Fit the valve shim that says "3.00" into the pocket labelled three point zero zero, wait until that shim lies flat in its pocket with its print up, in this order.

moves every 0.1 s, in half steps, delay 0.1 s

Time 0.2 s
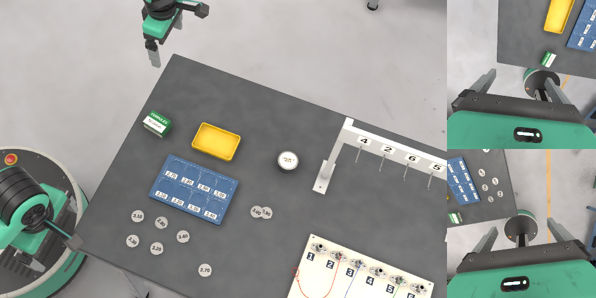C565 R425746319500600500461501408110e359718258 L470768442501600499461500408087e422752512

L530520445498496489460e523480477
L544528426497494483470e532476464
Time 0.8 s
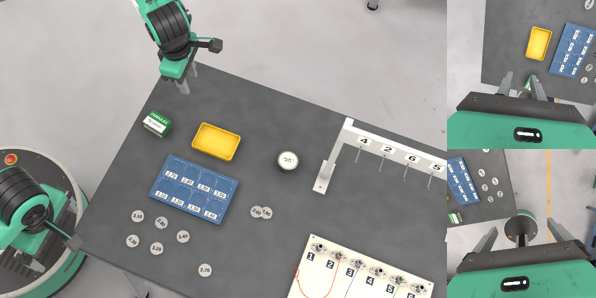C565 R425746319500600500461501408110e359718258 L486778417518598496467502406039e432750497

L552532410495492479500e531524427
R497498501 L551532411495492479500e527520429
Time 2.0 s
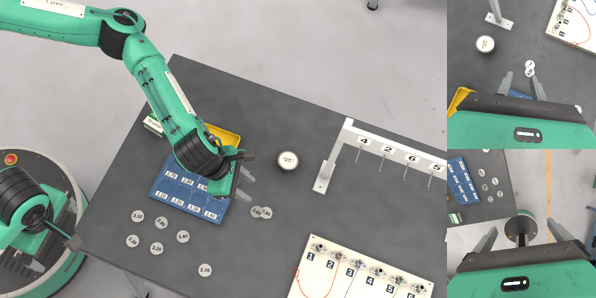C565 R425746319500600500461501408110e359718259 L521804360558581492483502401039e441765445

L518550466496496488500e490518454
L512538479498498489500
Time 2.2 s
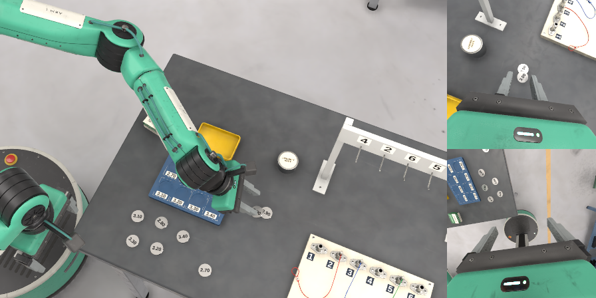C565 R425746319500600500461501408110e359718259 L523810356561579492485501401039e440767440

L505522489
L499510497
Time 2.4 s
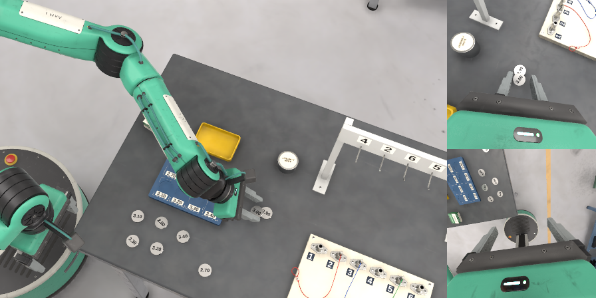C565 R425746319500600500461501408110e359718259 L524813355563577492485501401039e439768438

L499500502498500499500
L498498503
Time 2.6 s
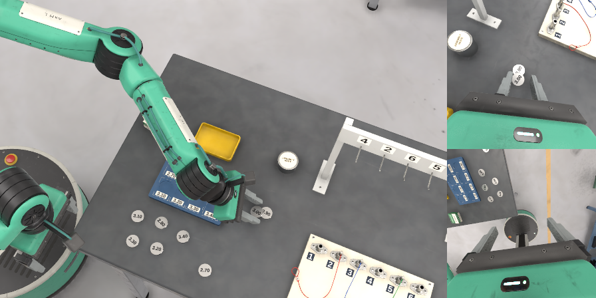C565 R425746319500600500461501408110e359718259 L524813355564577491485501401039e439768438

hold
hold
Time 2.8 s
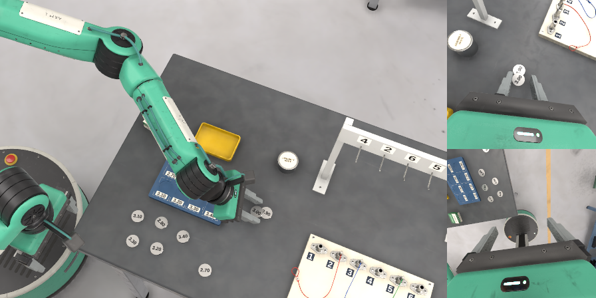C565 R425746319500600500461501408110e359718259 L524813355564577491485501401039e439768438

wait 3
L496496502
hold
hold
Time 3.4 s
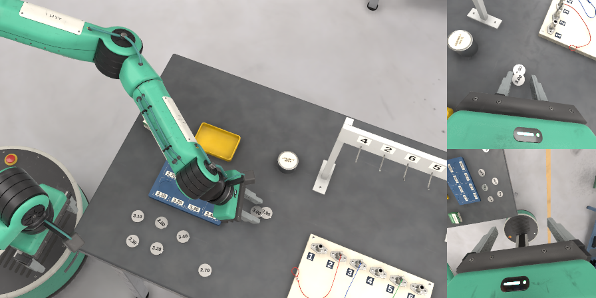C565 R425746319500600500461501408110e359718259 L524813355564577491485501401039e439768439

L499498502
L504502505
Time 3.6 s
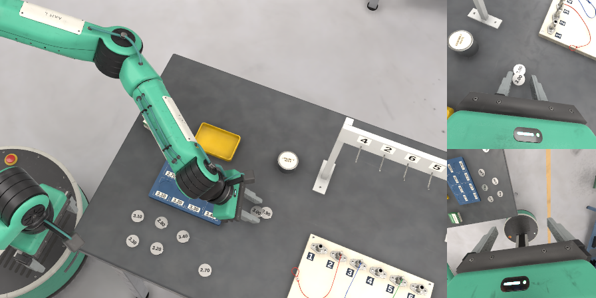C565 R425746319500600500461501408110e359718259 L524813355564577491485501401039e439768439

L507506507
L505510506
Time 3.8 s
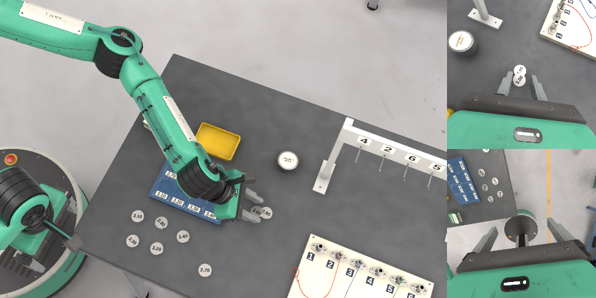C565 R425746319500600500461501408110e359718259 L525814356564577491485501401039e439768439

L502510504
L499508502
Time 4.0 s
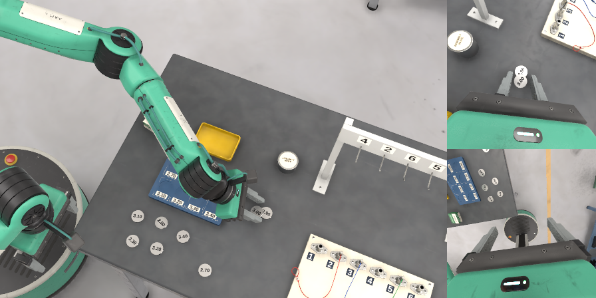C565 R425746319500600500461501408110e359718259 L526815356564577491485501401039e439769438

L499506502
hold
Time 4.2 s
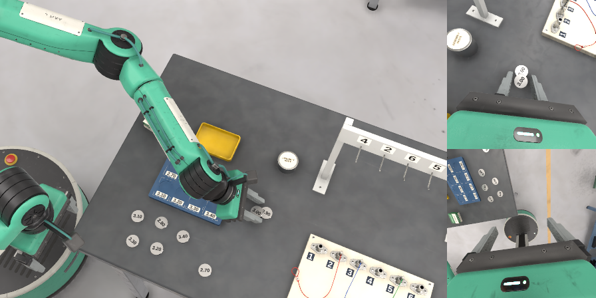C565 R425746319500600500461501408110e359718259 L526816356564577491485501401039e439769438

hold
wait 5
L497498501500500500484
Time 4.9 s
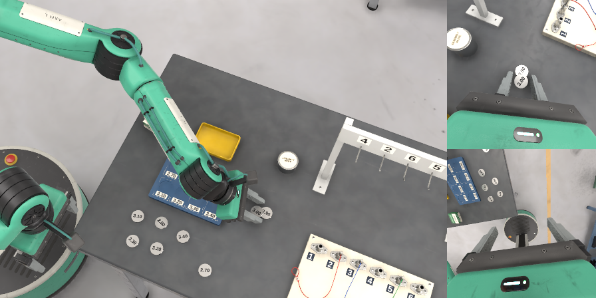C565 R425746319500600500461501408110e359718259 L526816356564577491485501401039e439769438

hold
hold
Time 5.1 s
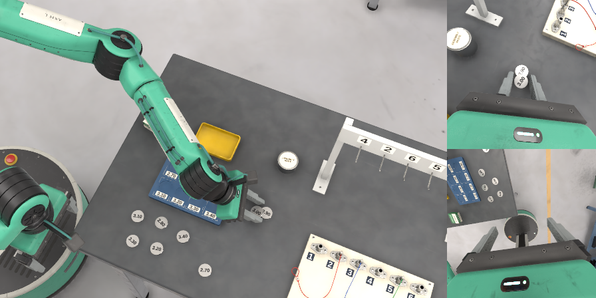C565 R425746319500600500461501408110e359718259 L526817356564577491485501401030e439769438

hold
hold
L499496502500500500492
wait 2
L496498502
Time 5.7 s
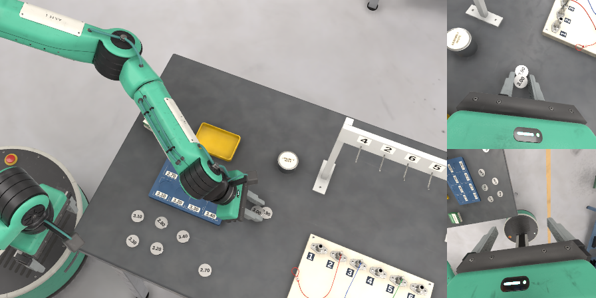C565 R425746319500600500461501408110e359718259 L526816356564577491485501401030e439769438

hold
hold
